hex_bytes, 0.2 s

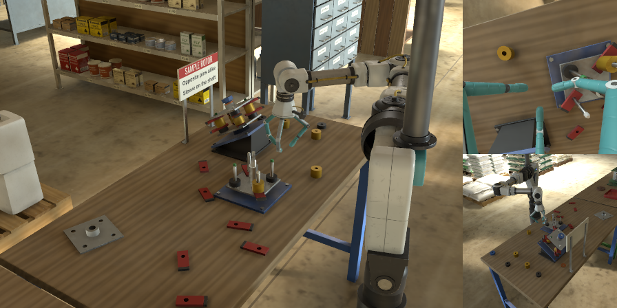R 170 881 1641, -1 100 1, -97 -1 -23, 51, tips 0 -32 171, 27 16 171, -27 16 171. Base. Camera 988, -1 48 88, 100 1 0

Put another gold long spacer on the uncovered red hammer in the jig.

85459C8F180E80D81BB48800800800800800800800800800800800800
